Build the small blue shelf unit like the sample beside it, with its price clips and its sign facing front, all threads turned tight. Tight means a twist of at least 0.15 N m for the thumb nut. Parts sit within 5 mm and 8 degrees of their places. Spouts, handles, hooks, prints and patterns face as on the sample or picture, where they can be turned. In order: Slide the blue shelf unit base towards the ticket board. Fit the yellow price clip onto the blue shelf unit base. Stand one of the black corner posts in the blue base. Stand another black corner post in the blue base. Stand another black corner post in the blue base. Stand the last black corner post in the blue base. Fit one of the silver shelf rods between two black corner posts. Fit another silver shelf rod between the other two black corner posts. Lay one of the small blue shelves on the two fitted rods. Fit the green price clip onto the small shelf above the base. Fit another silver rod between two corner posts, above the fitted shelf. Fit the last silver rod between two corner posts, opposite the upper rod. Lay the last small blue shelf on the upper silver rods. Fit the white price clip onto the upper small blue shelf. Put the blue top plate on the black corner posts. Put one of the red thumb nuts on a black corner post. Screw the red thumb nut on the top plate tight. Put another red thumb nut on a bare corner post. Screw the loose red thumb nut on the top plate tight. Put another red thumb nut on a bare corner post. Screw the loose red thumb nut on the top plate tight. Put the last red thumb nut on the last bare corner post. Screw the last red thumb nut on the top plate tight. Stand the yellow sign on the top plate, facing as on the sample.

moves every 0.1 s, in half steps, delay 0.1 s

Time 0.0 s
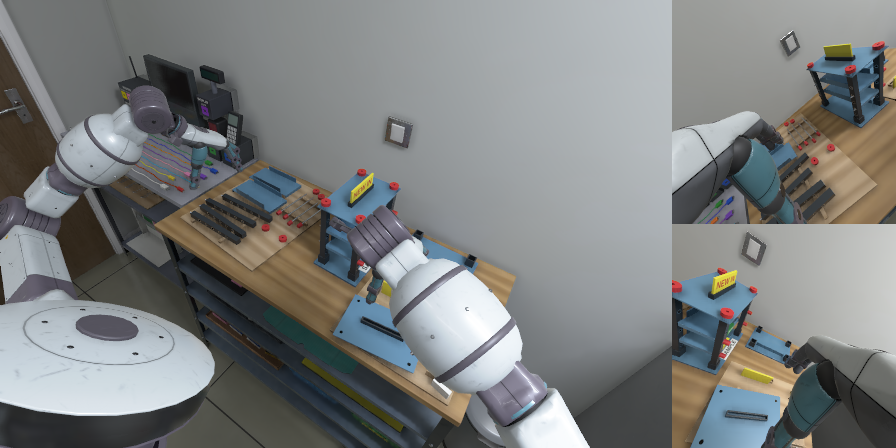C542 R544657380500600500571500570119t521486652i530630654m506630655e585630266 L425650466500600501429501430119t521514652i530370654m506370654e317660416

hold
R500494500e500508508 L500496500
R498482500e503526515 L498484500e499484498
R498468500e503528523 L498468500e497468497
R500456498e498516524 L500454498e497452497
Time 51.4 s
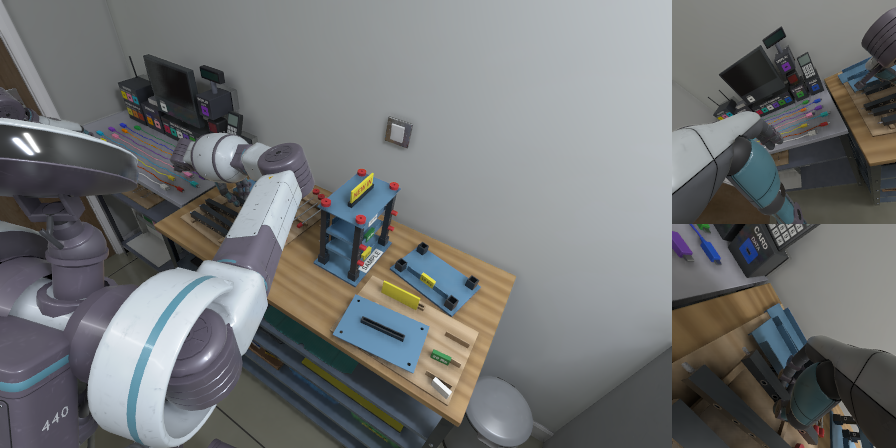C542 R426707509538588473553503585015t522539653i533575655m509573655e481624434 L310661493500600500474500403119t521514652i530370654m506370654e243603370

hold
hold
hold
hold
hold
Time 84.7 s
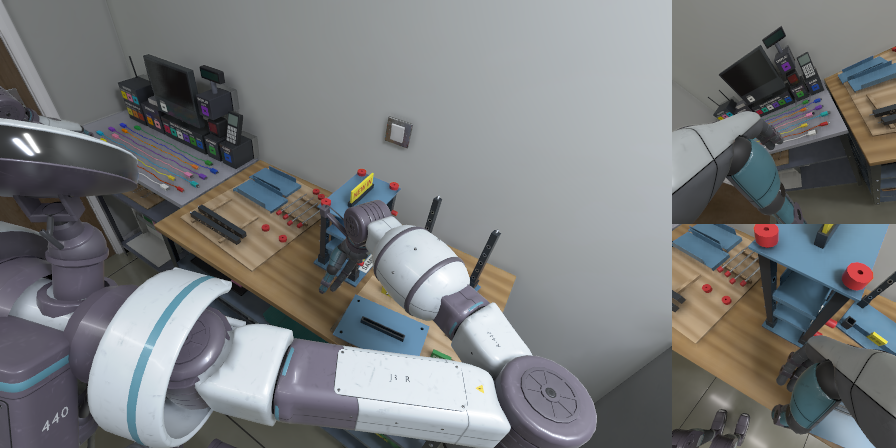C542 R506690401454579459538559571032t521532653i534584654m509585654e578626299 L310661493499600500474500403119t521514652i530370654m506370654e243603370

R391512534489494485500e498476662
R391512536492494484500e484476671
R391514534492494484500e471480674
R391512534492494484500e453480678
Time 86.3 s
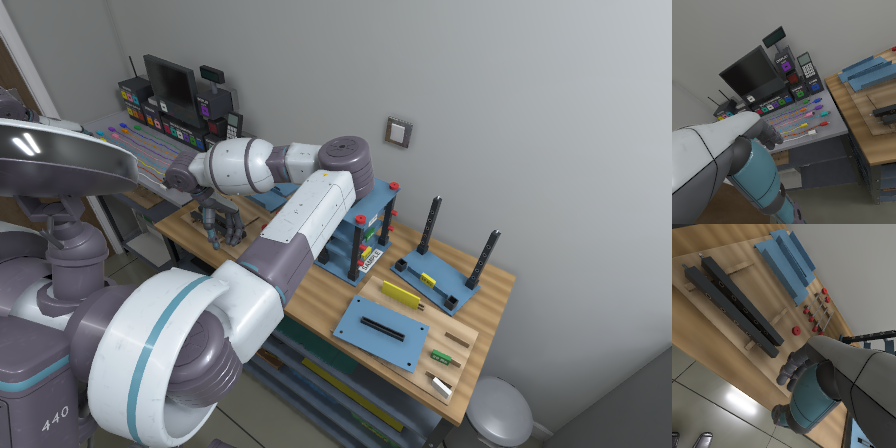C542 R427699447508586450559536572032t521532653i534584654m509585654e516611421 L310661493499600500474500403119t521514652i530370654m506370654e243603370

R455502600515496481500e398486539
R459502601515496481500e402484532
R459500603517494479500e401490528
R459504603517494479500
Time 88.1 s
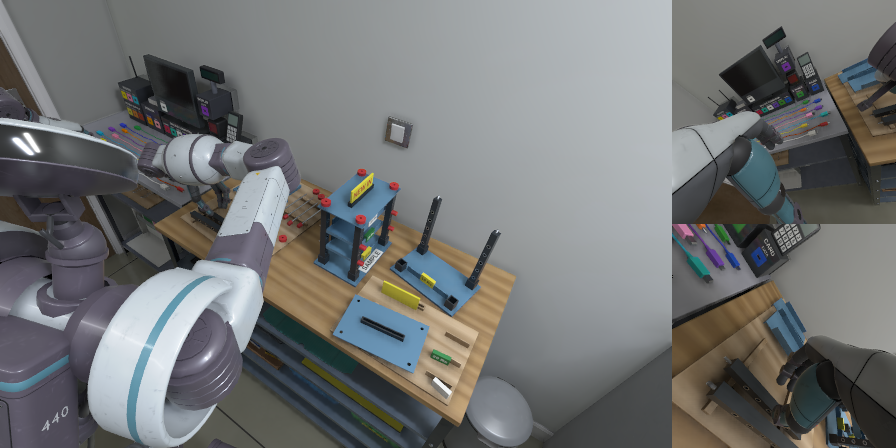C542 R409704491537588470559503581032t521532653i534584654m509585654e472623435 L310661493500600500474500403119t521514652i530370654m506370654e243603370

hold
R502502500
hold
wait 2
R507516506e504526501
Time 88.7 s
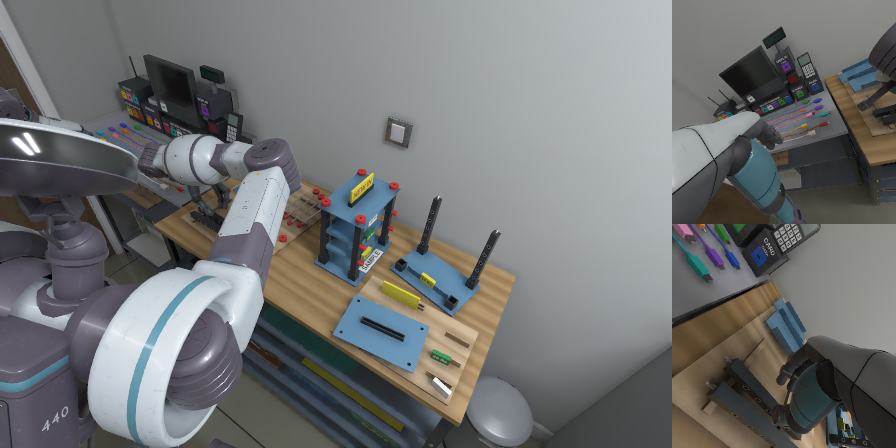C542 R409704491537588470559503581032t521532653i534584654m509585654e472623435 L310661493500600500474500403119t521514652i530370654m506370654e243603370

R512532509e513550499
R512534509e511552498
R507522506e507536498
R504510507e507526498
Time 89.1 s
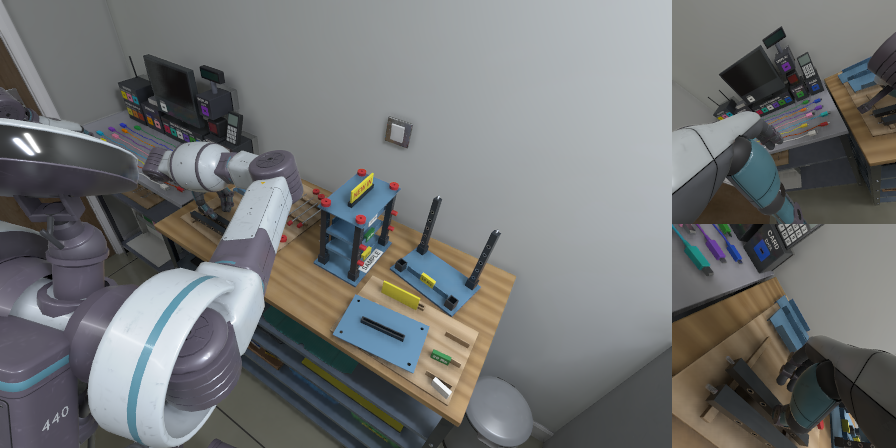C542 R411710493537588470559503580032t521532653i534584654m509585654e474631435 L310661493500600500474500403119t521514652i530370654m506370654e243603370

R507502512e504522499
R513502515e507520498
R513500515e507516498
R508494510t501500500e507514498
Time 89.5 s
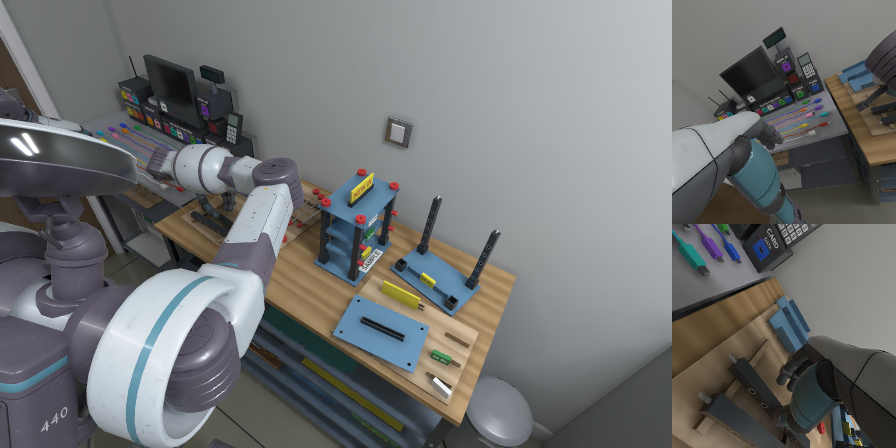C542 R413710496537588470559503580033t521532653i534584654m509585654e475635435 L310661493500600500474500403119t521514652i530370654m506370654e243603370

R501484502e504510499
R492470490e502498500
R484468480
R487478485
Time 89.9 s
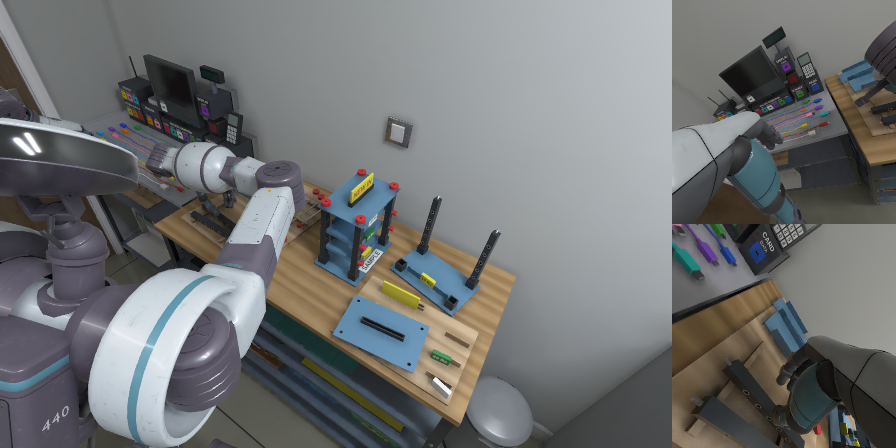C542 R413706495536588470559503581033t521532653i534584654m509585654e476637434 L310661493500600500474500403119t521514652i530370654m506370654e243603370

hold
hold
hold
hold
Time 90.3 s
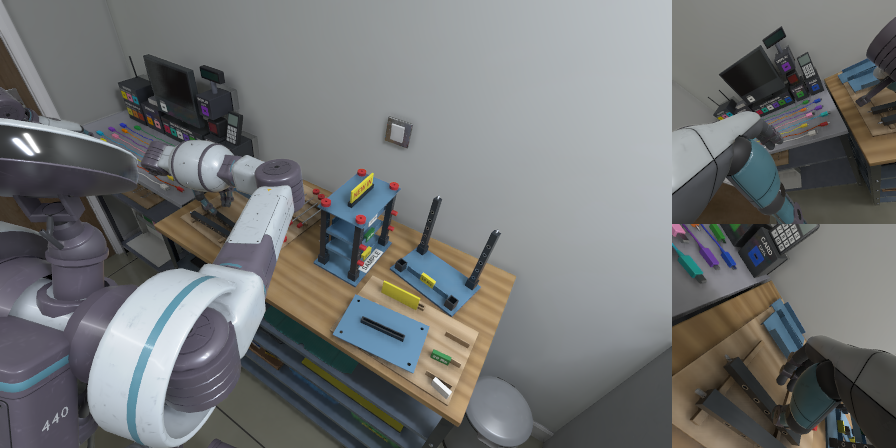C542 R412704494537588470559503581033t521532653i534584654m509585654e476636434 L310661493500600500474500403119t521514652i530370654m506370654e243603370

hold
hold
R497516497500504500500
R497532497500508500500
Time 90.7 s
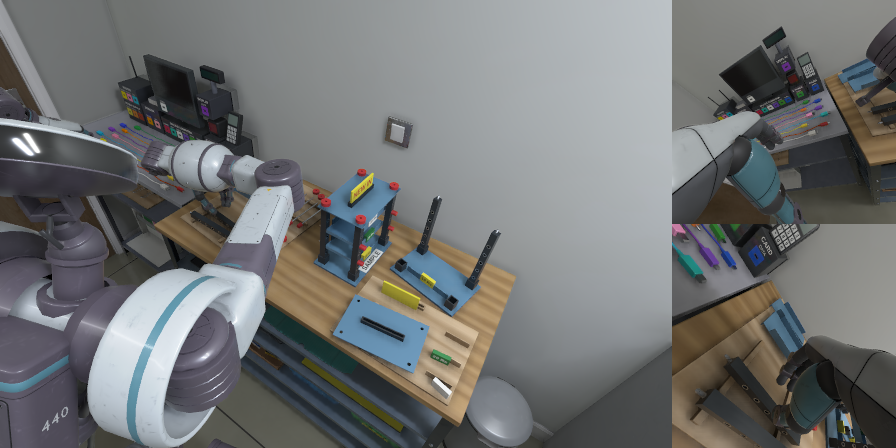C542 R411704494537588470559503580033t521532653i534584654m509585654e476636434 L310661493500600500474500403119t521514652i530370654m506370654e243603370

R497536497500508500500
R500528500
R500526500
R500524500
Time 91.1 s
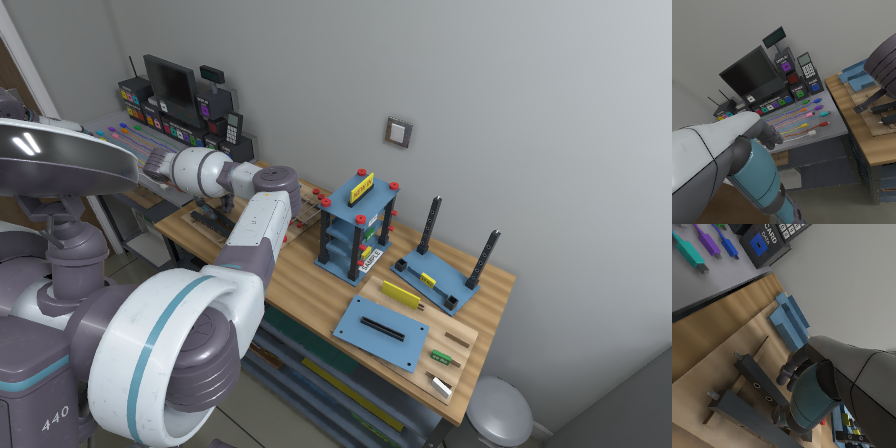C542 R411712493535588468563503578033t521532653i534584654m509585654e474641434 L310661493500600500474500403119t521514652i530370654m506370654e243603370

R498514500
R500506500
hold
hold
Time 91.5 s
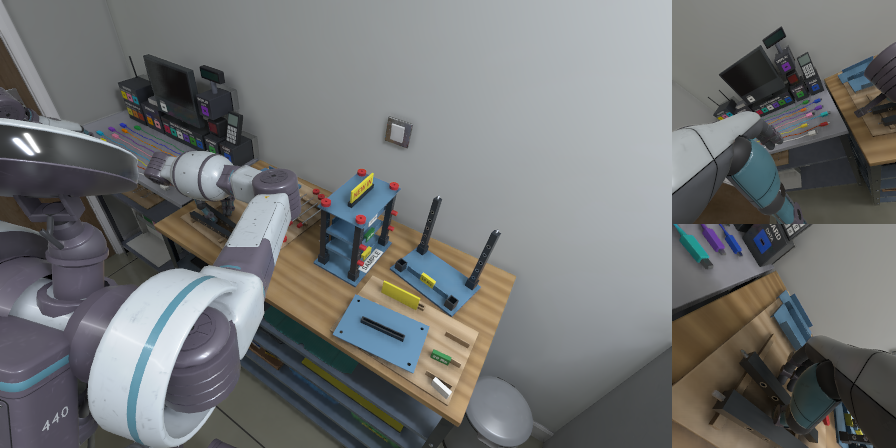C542 R411714493535588469563502578032t521532653i534584654m509585654e474643434 L310661493500600500474500403119t521514652i530370654m506370654e243603370

Rt500502500i500499500m500498500
Rt500505500i500496500m500495500
hold
Rt500504500i500496500m500495500
Rt500504500i500496500m500495500
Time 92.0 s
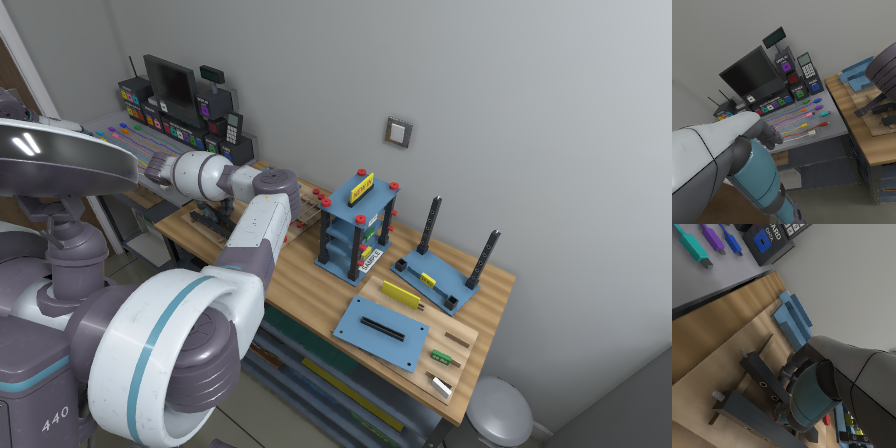C542 R411714493535588469563503578025t521536653i534581654m509580654e474643434 L310661493500600500474500403119t521514652i530370654m506370654e243603370

Rt500504500i500496500m500495500
Rt500504500i500496500m500495500
Rt500501500i500496500m500495500
Rt500499500i500496500m499500500
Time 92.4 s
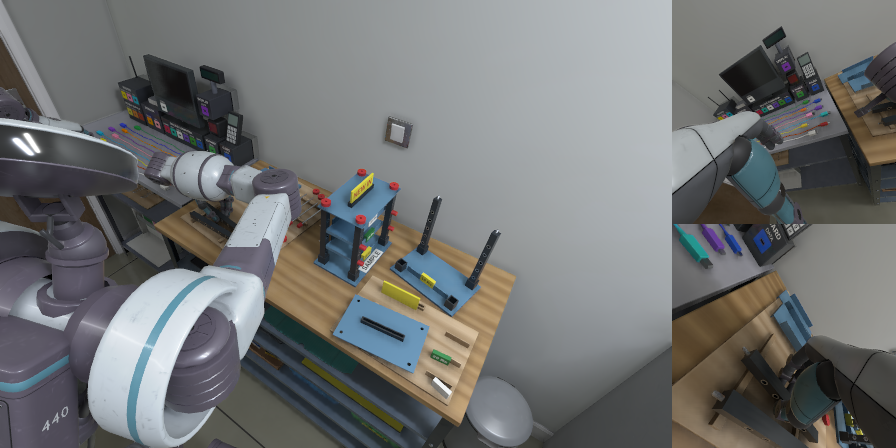C542 R411714493535588469563503578017t522539654i534577654m509575655e474643434 L310661493500600500474500403119t521514652i530370654m506370654e243603370

Rt500506499i499499500m499498499
Rt501512497i499498499m499496498
Rt501517495i499496498m500493497
R500498500
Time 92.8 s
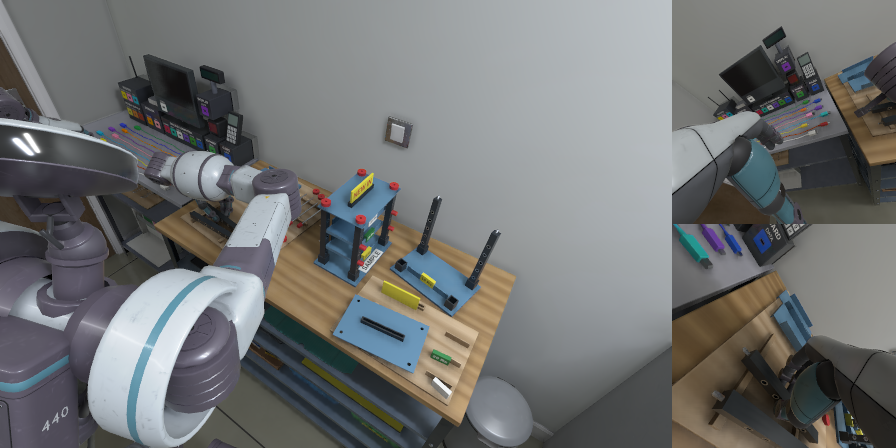C542 R411714493535588469563503578015t521540653i534576655m509575655e474643434 L310661493500600500474500403119t521514652i530370654m506370654e243603370

R500492500i499493498m500492497
R500484500e501484502
R500474500t501513496
R500466500
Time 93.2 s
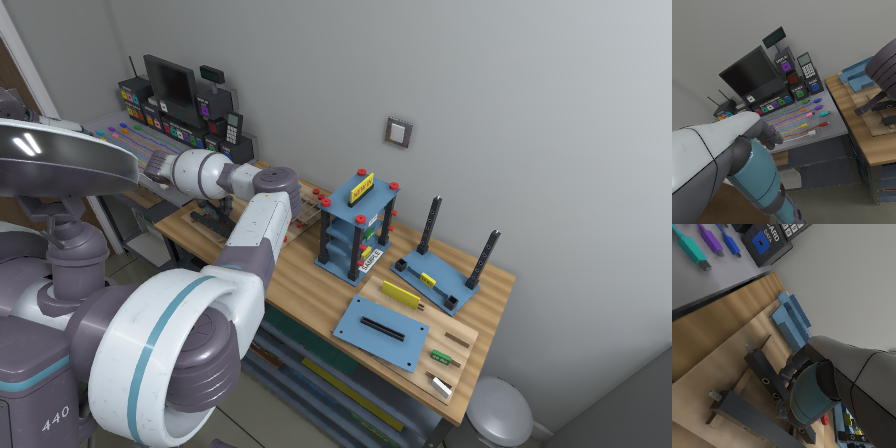C542 R411712493535588469563503578014t522541653i534576654m509575655e474642434 L310661493500600500474500403119t521514652i530370654m506370654e243603370

R498462500
R500464500
R500476500
R500490500
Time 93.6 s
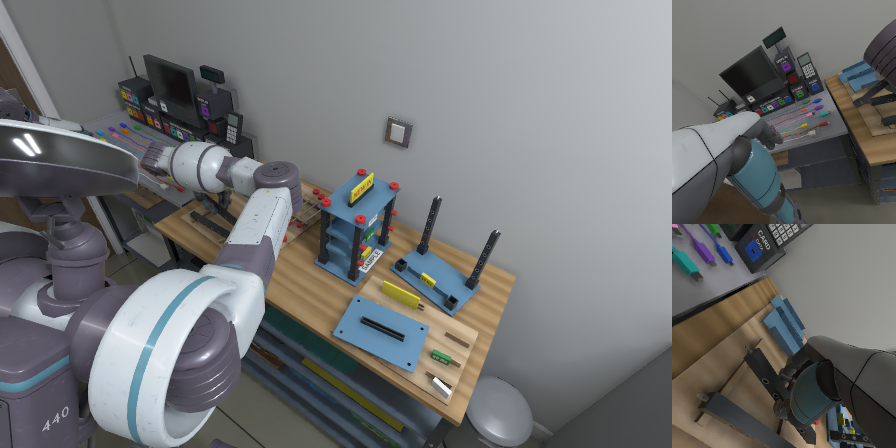C542 R411705493535588469563502578014t522541653i534576654m509575655e475638434 L310661493500600500474500403119t521514652i530370654m506370654e243603370

hold
hold
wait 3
R510482476e521462499
R521462447e540432497
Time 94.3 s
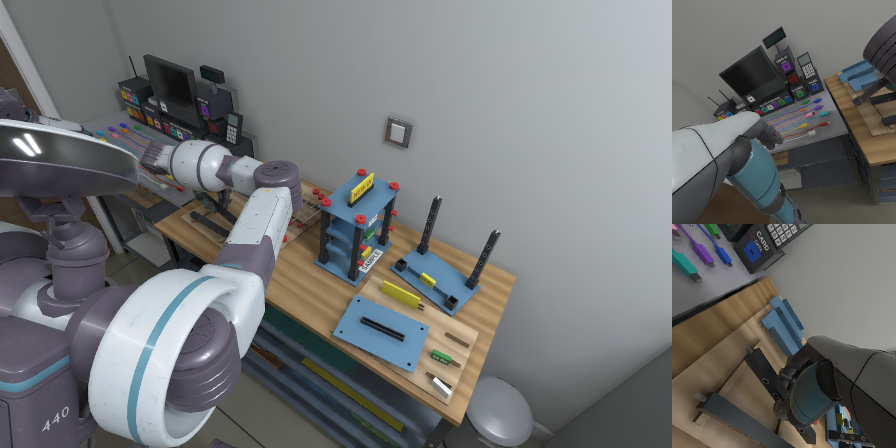C542 R411704493535588469563503578014t522541653i534576654m509575655e475637434 L310661493500600500474500403119t521514652i530370654m506370654e243603370

R532446427e553416492
R536444418e561414486
R541440415500500502500e558396481
R543442416497502503500e552376473
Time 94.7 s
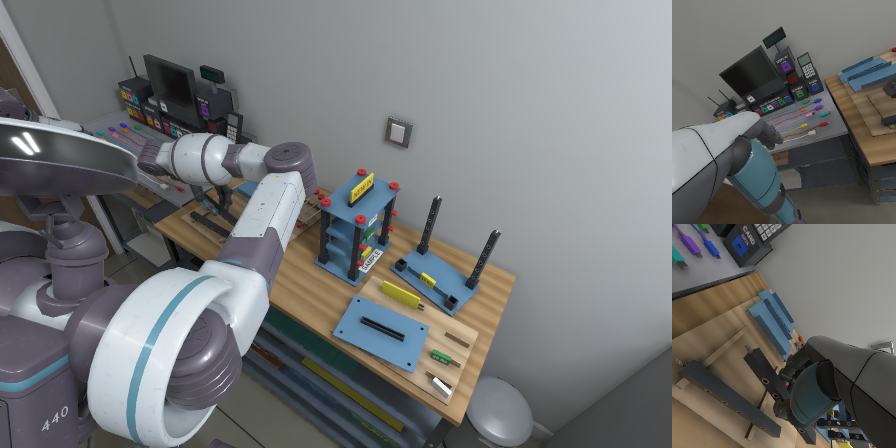C542 R417695479535589470562502578014t522540653i534576654m509575655e485621433 L310661493500600500474500403119t521514652i530370654m506370654e243603370

R547440417497502505500e548364462 Le500500500
R551440418496502507500e556384456
R556442419498502510500e573422452
R564444423497502512500
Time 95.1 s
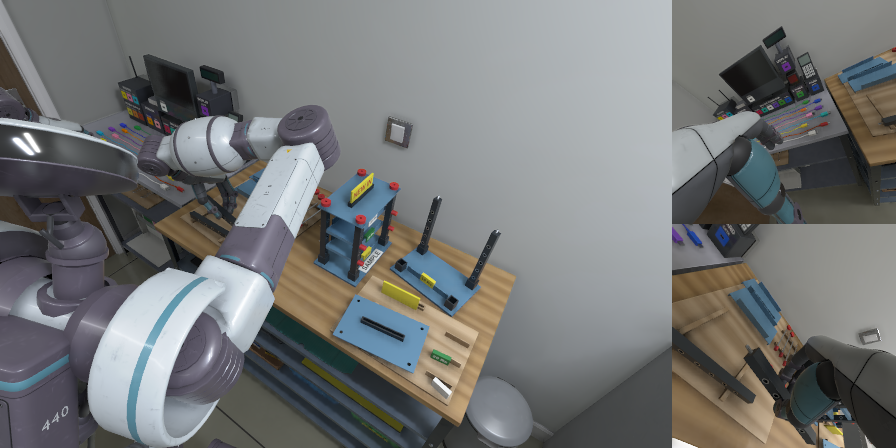C542 R426683462532590470562504578014t522540653i534576654m509575655e497595426 L310661493500600500474500403119t521514652i530370654m506370654e243603370

R571446428497502514500
R576450432496504516500
R583454438497504520500e620488418
R590456443499502522500e631492400
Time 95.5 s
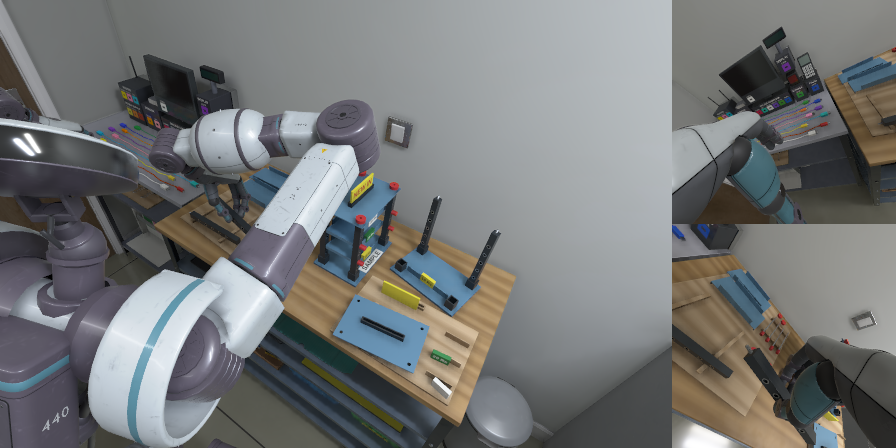C542 R440672447522593469563511577014t522540653i534576654m509575655e519589413 L310661493500600500474500403119t521514652i530370654m506370654e243603370

R596460451498502526500e634508386
R599466458497504528500e633524375
R601470465499504529500e622536367
R601472466502504527500e613538356
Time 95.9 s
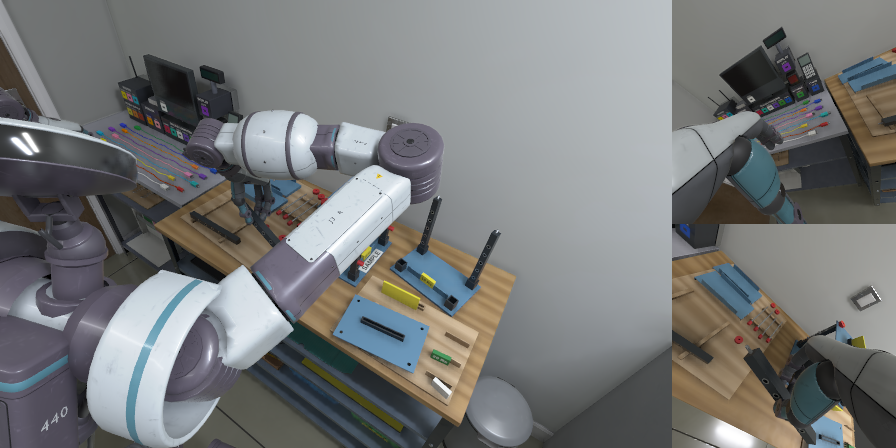C542 R459663436504595469561523576014t522540653i534576654m509575655e547590390 L310661493500600500474500403119t521514652i530370654m506370654e243603370

R599470464504504528500e598542349
R599470464506504526500e587548342
R601472463508504527500e572552336
R603470463508506525500e558554337
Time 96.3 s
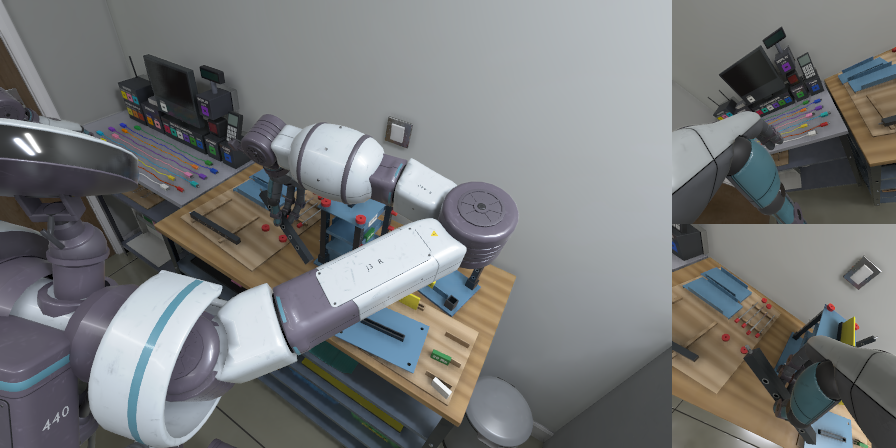C542 R479657429483595472557532576014t522541653i534576654m509575655e569599357 L310661493500600500474500403119t521514652i530370654m506370654e243603370

R603470463510508525500e541556339
R601472463512508526500e526556342
R601474463515508524500
R603474463517508523500
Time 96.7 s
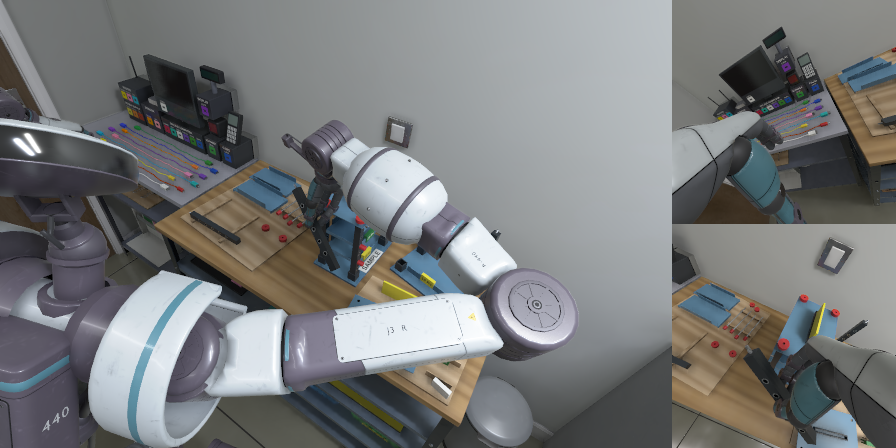C542 R501651421464591481554537576014t522541653i534576654m509575655e578611322 L310661493500600500474500403119t521514652i530370654m506370654e243603370

R608482470520510521500
R609488481524512522500
R607500493526514521500
R600510503529514517500e472544403
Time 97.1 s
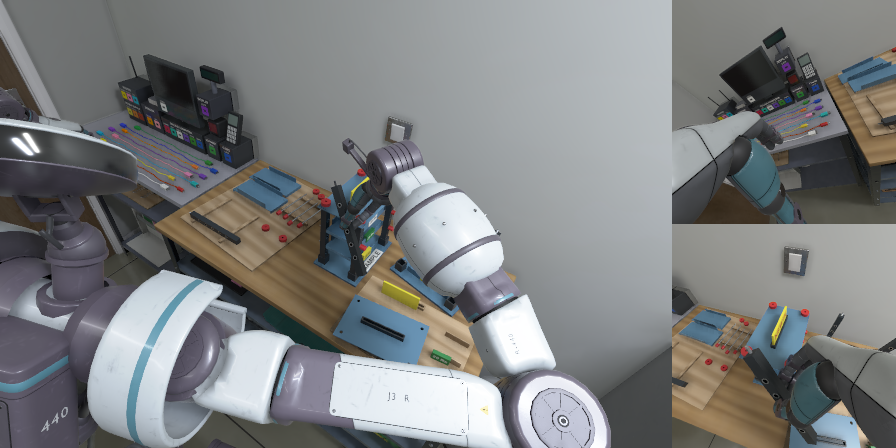C542 R523646416448585497553535577014t522541653i534576654m509575655e577623292 L310661493500600500474500403119t521514652i530370654m506370654e243603370

R593522516532516514500e474540420
R584532526532516512500e478532437
R576538537535516510500m499491496e481524452
R569546545535516508500
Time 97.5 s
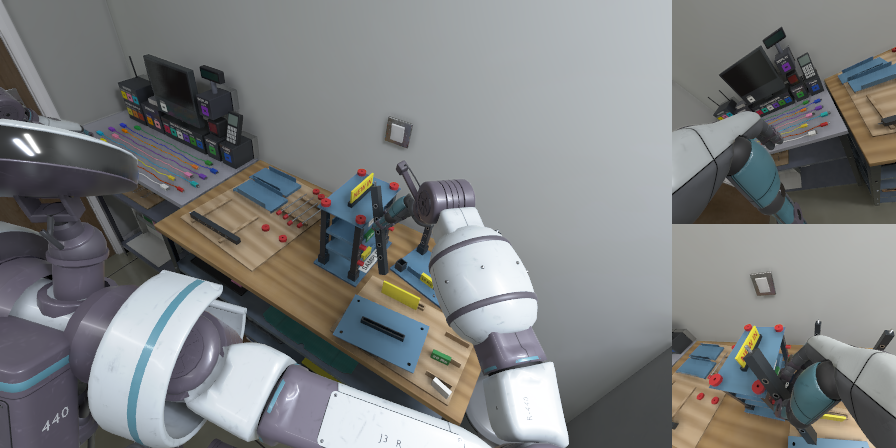C542 R543650420440577522558524578014t522541653i534576654m509575655e572631275 L310661493500600500474500403119t521514652i530370654m506370654e243603370

R566550551534518506500
R561556554534518506500
R559560553534518506500
R559564553534518504500
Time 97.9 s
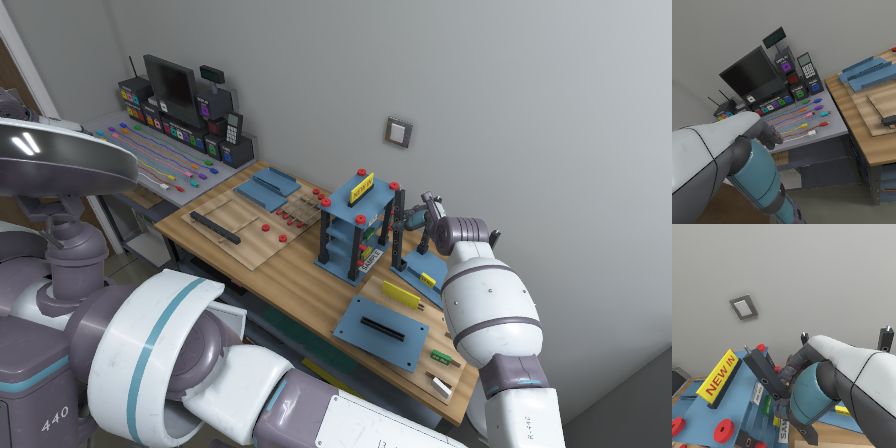C542 R558660431440565546566509575014t522540653i534576654m509574655e570634270 L310661493500600500474500403119t521514652i530370654m506370654e243603370

R549566545530516505500
R531564532522510503500e508500525
R514544520512506503500e506506518
Re504500509
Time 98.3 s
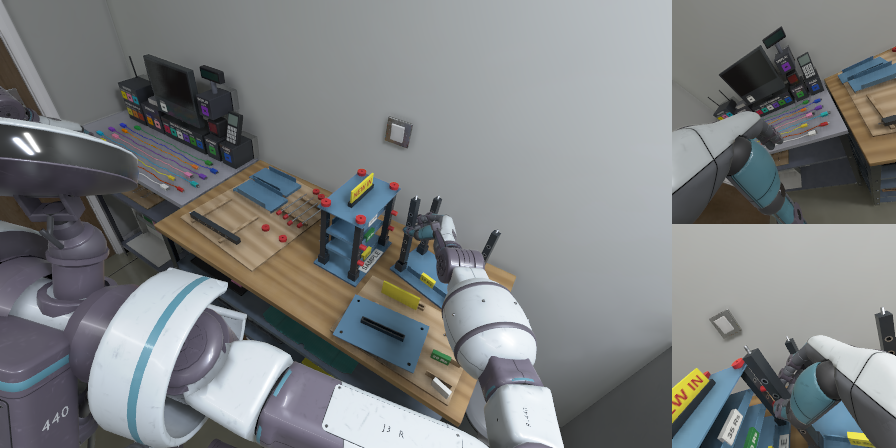C542 R569673440443552564573496568014t522540653i534576654m509574655e572633274 L310661493500600500474500403119t521514652i530370654m506370654e243603370

hold
R498500500
hold
hold
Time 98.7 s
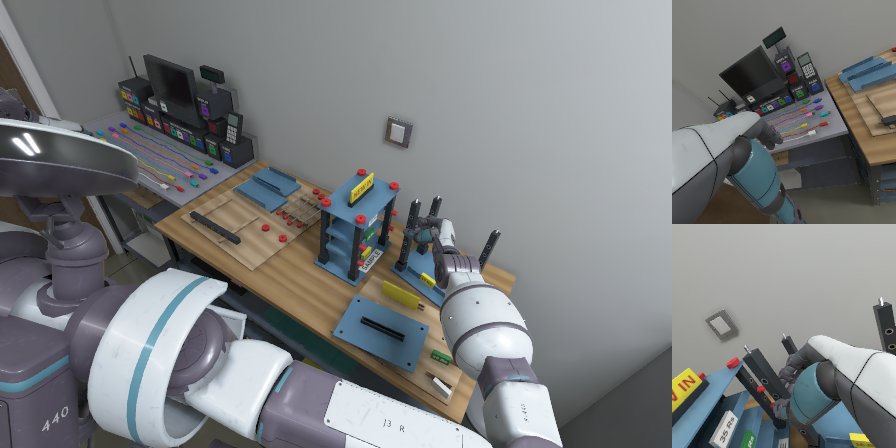C542 R569675441444550566574495567014t522540653i534576654m509574654e572633275 L310661493500600500474500403119t521514652i530370654m506370654e243603370

hold
hold
hold
hold
R500506500504498501500
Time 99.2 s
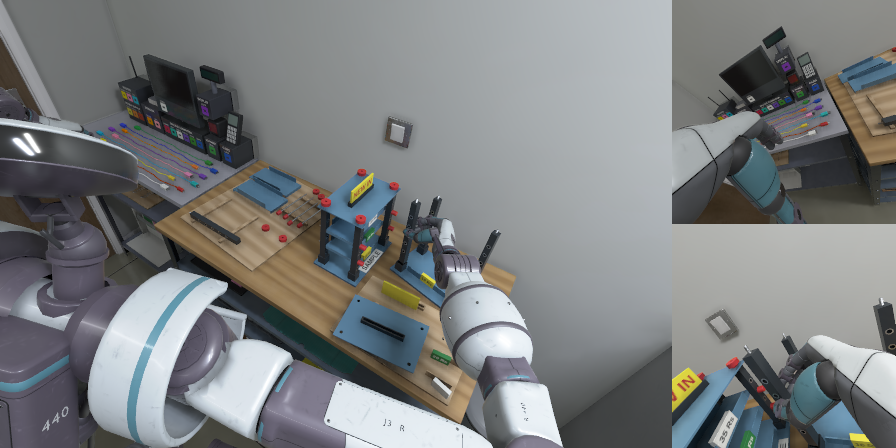C542 R570675442444550566574495567014t522540653i534576654m509574654e572633275 L310661493500600500474500403119t521514652i530370654m506370654e243603370

R502516500508496502500
R504524501
R504524501
R500514500
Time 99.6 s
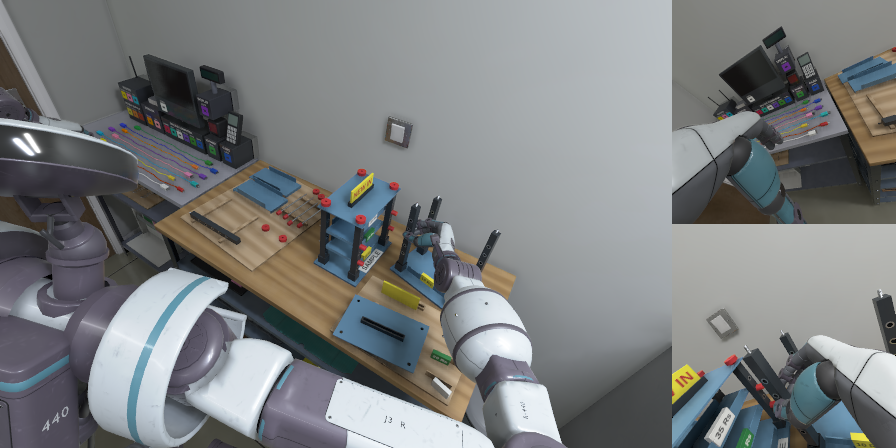C542 R570679442442548566573494568014t522540653i534576654m509574654e572633276 L310661493500600500474500403119t521514652i530370654m506370654e243603370

hold
hold
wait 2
Rt500513497
hold
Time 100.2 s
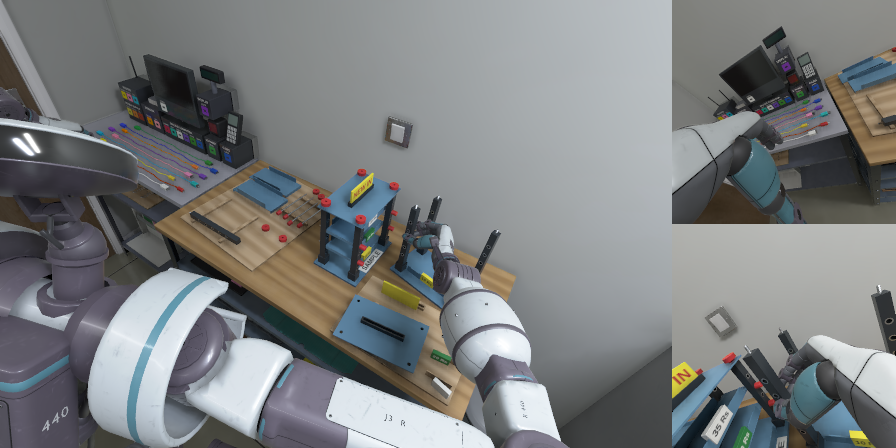C542 R570680442442548566573494568014t522540653i534576654m509574654e573633276 L310661493500600500474500403119t521514652i530370654m506370654e243603370

hold
R500512500
R500524500
R500528500
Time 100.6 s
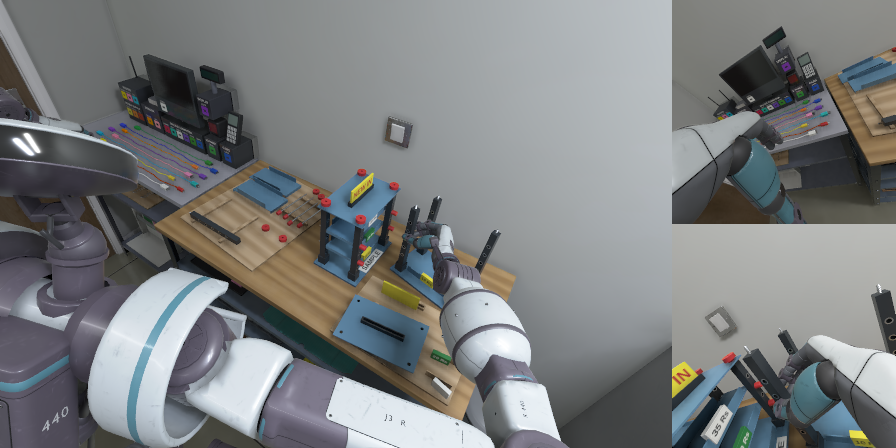C542 R570681442442548566573494568014t521540653i534575654m509574654e573633277 L310661493500600500474500403119t521514652i530370654m506370654e243603370

R502526500
R502518500
hold
hold
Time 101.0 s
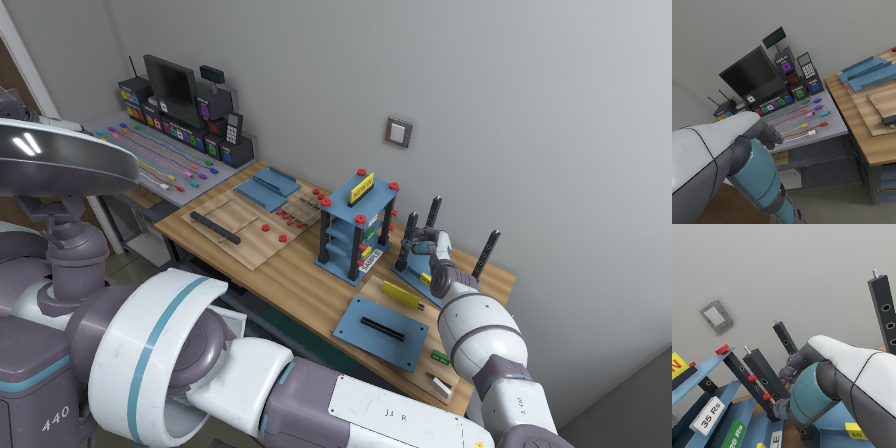C542 R570686442442548566573494568014t522540653i534575654m509574654e573633278 L310661493500600500474500403119t521514652i530370654m506370654e243603370

hold
R500500500t500507498i500497499m500496498
Rt499500500i500499500m500499500
Rt500499500i500501500m500501500
hold
Rt500500499i500501500m500501500
Rt500499500i500502500m500501500
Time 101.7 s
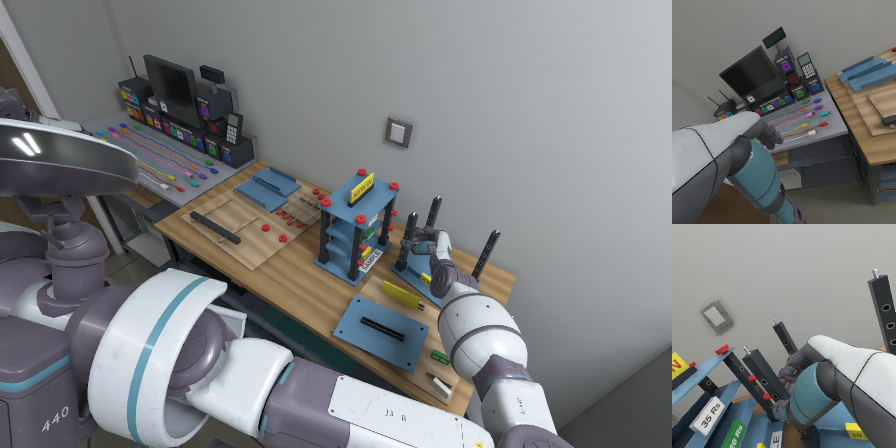C542 R570686442442548566573494568018t521538654i534577655m509575655e573633278 L310661493500600500474500403119t521514652i530370654m506370654e243603370

Rt500495500i500506500m500506500
Rt500492500i500508500m500511500
Rt500494500i500506500m500508500
hold
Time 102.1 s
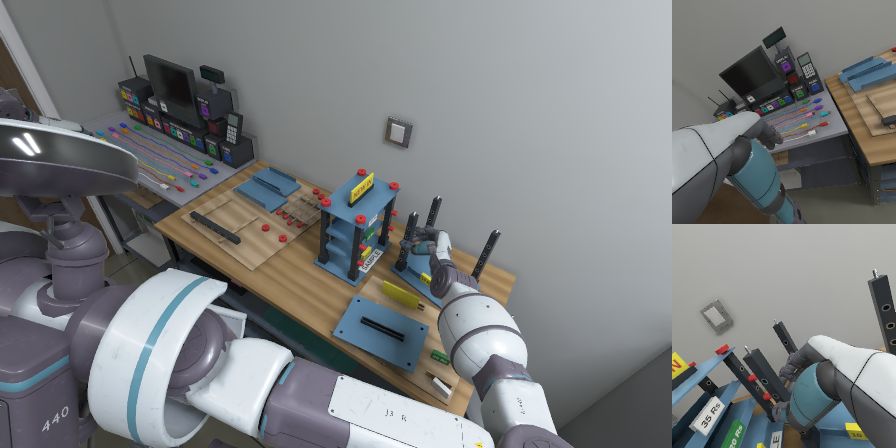C542 R570686442442548566573494568027t521534654i534582655m509581655e573633278 L310661493500600500474500403119t521514652i530370654m506370654e243603370

hold
hold
Rt500501500
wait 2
R517494479i500499500
R532486460e482530457
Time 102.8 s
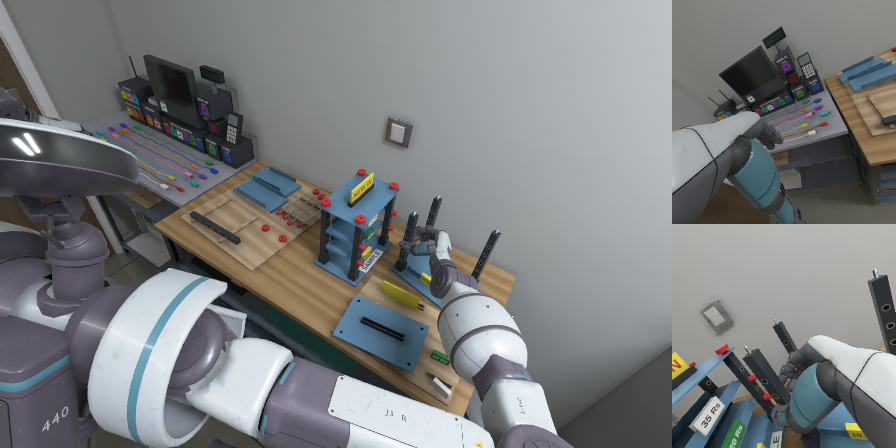C542 R570686441442548566573494568033t521531653i534585655m509585655e573633278 L310661493500600500474500403119t521514652i530370654m506370654e243603370

R531468446497500497500e475522441
R517450438492498492500e474502438
R492432447487498487500e477482443
R464420461482496481500e483474459
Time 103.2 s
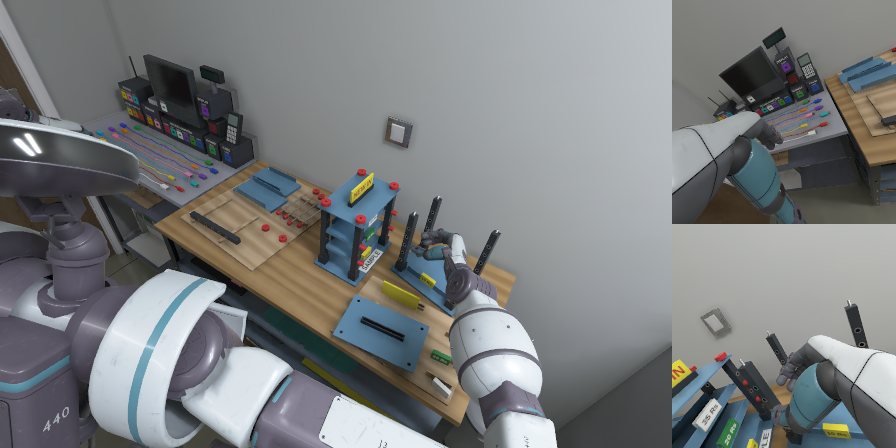C542 R576678430444553564573493568032t521532653i534584655m509585655e568637267 L310661493500600500474500403119t521514652i530370654m506370654e243603370

R447412471478496478500
R441408471477496476500
R434410474477496476500
R423416477475494474500
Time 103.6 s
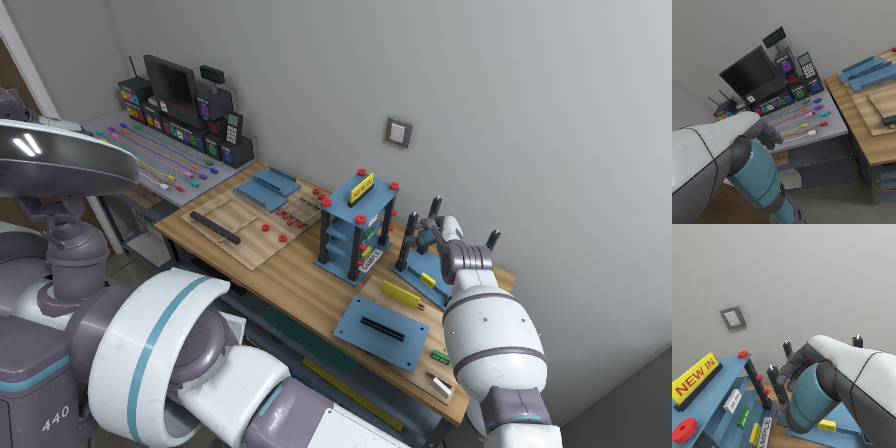C542 R565661422453570554570493571032t521532653i534584655m509585655e565633259 L310661493500600500474500403119t521514652i530370654m506370654e243603370

R411430487475494474500e519492533
R400444499477496476500e526492554
R391458509478496478500
R387472516476494478500
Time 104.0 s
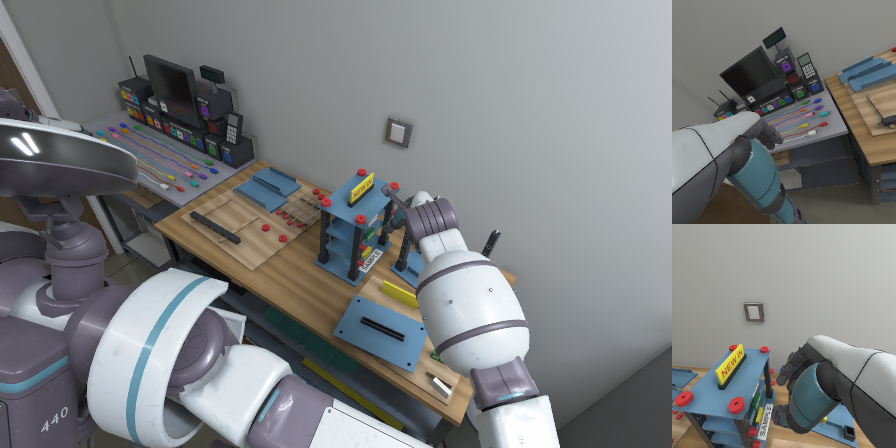C542 R547647419466585540567492574032t521532653i534584655m509585655e568631265 L310661493500600500474500403119t521514652i530370654m506370654e243603370

R384480520478494478500
R383486523480496481500
R383494525480496481500
R384498528482496481500
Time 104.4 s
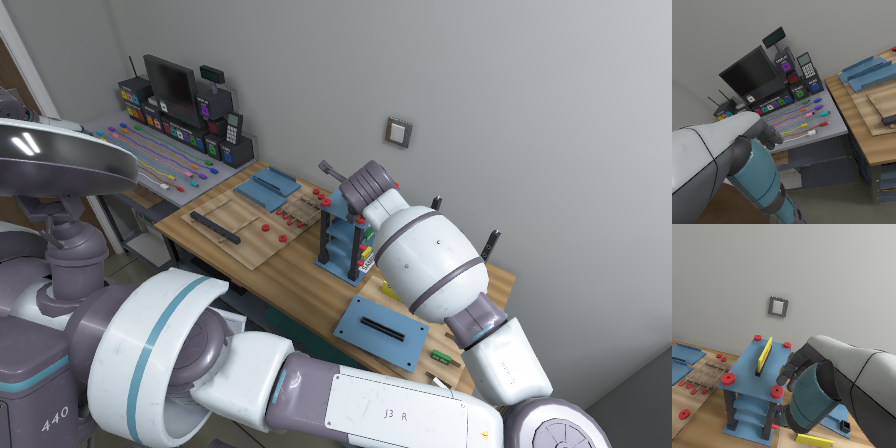C542 R523644422479594526564493576032t521532653i534584655m509585655e576624287 L310661493499600500474500403119t521514652i530370654m506370654e243603370

R384502530481496483500e510452675
R385506532481496483500e497444682
R388508531484496482500e479440684
R390510531485496484500e463430672
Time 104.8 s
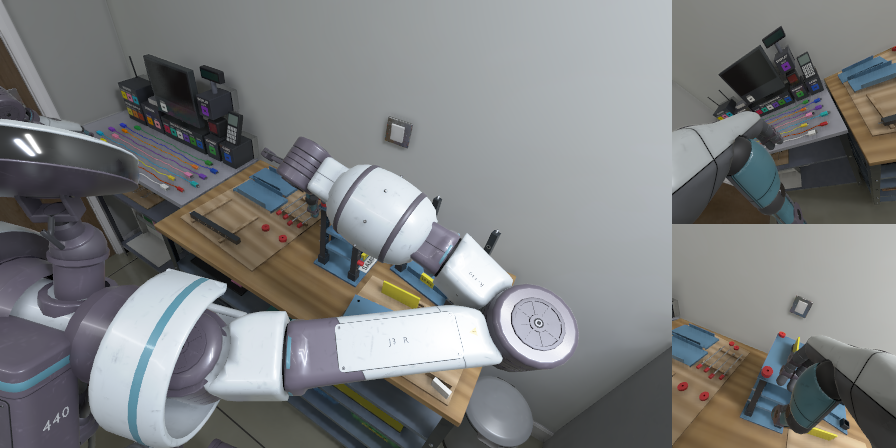C542 R500644428491599514562494579032t521532653i534584655m509585655e579615324 L310661493499600500474499403119t521514652i530370654m506370654e243603370

R392512532485496486500e444418664
R394512532485498484500e432426663
R391516534485498484500e415424657
R391520536485496486500e400422643
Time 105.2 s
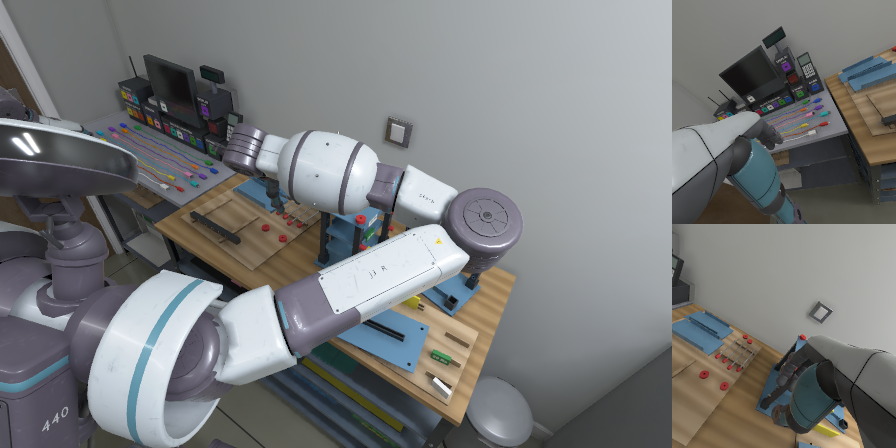C542 R477647434503600503560496580032t521532653i534584655m509585655e568599360 L310661493499600500474500403119t521514652i530370654m506370654e243603370

R393520536485496486500e389420628
R395522536487498487500e377406608
R397526537487498487500e368410596
R400528540489498487500e371446592
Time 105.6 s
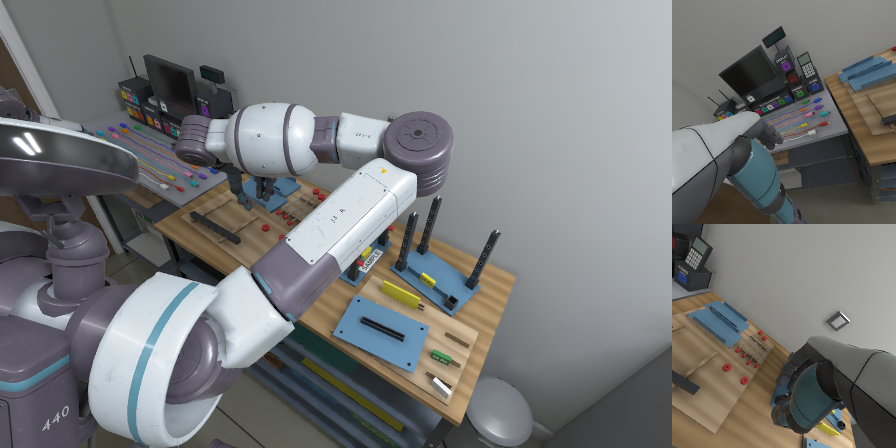C542 R455652442514599492558498581032t521532653i534584655m509585655e544581388 L310661493499600500474499403119t521514652i530370654m506370654e243603370

R401536542489498487500e379482592
R407542546490498489500e373476576
R412550549492498492500e377482565
R418554550494498492500e388510564
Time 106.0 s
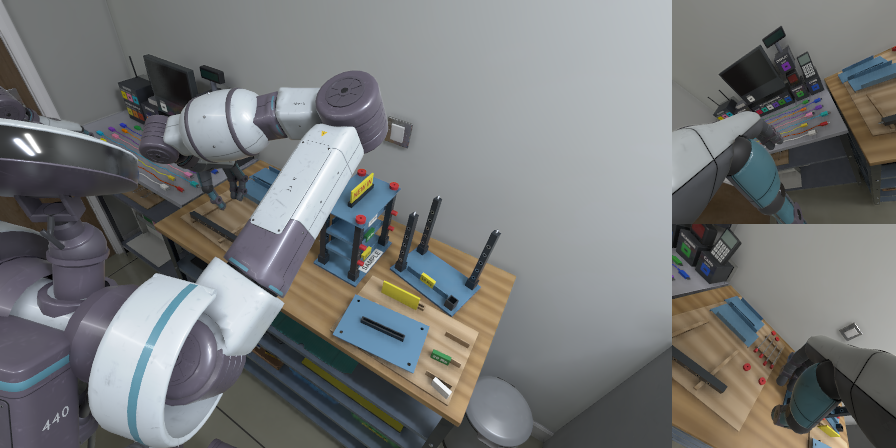C542 R435660450523596484557500582032t521532653i534584655m509585655e516573407 L310661493499600500474499403119t521514652i530370654m506370654e243603370

R428566551493498494500e407534560
R441576556497498497500
R457584558
R468588558
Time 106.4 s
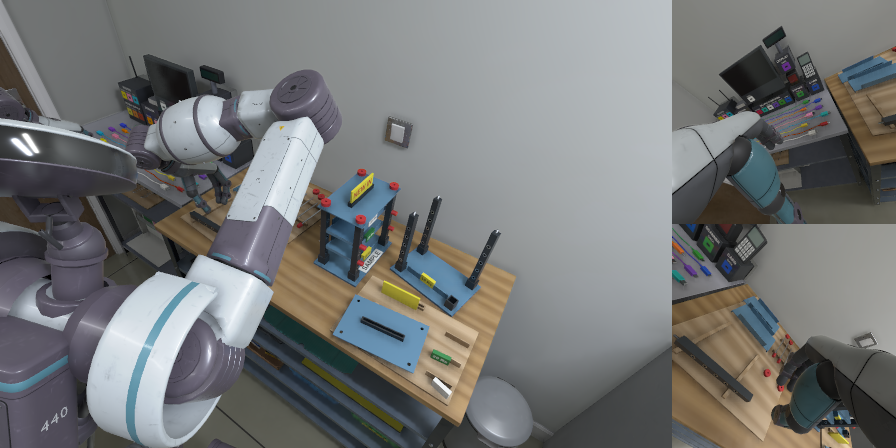C542 R420675461528594479556501583032t521532653i534584655m509585655e494578420 L310661493499600500474500403119t521514652i530370654m506370654e243603370

R474590558502500500500
R474592556
R479590546
R484580533
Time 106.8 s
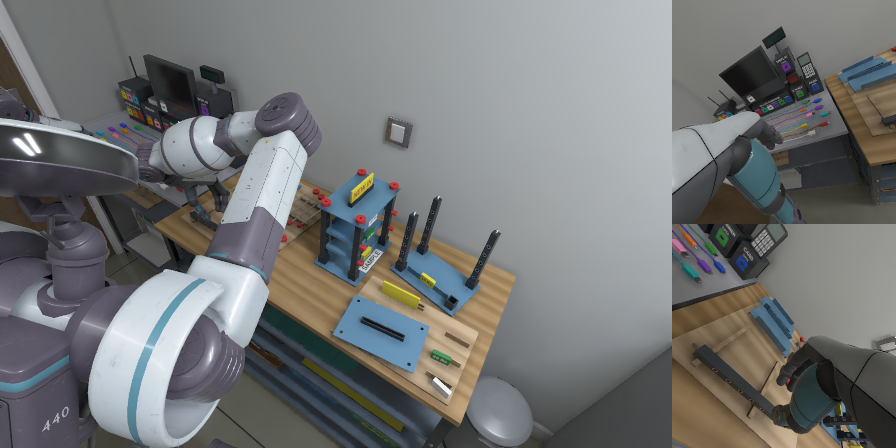C542 R413694473528594479557501582032t521532653i534584655m509585655e484592428 L310661493499600500474500403119t521514652i530370654m506370654e243603370

R493558521
R498528508
hold
R502500499
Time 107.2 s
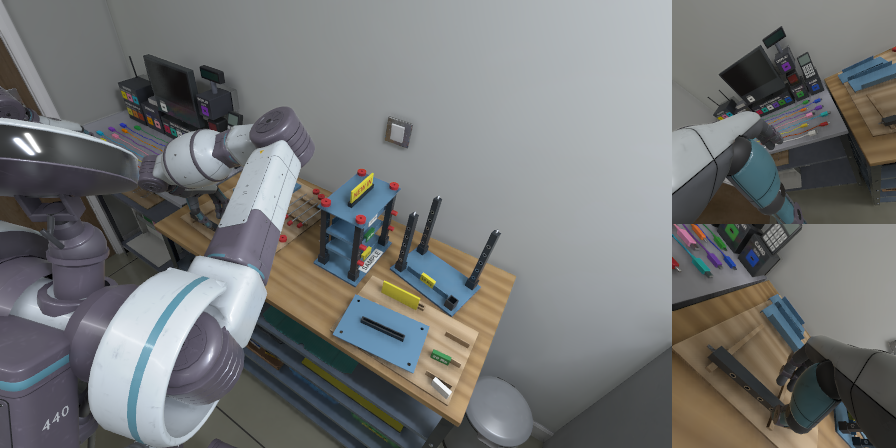C542 R412704477528594480556501583032t521532653i534584655m509585655e479602432 L310661493500600500474500403119t521514652i530370654m506370654e243603370

hold
hold
hold
hold
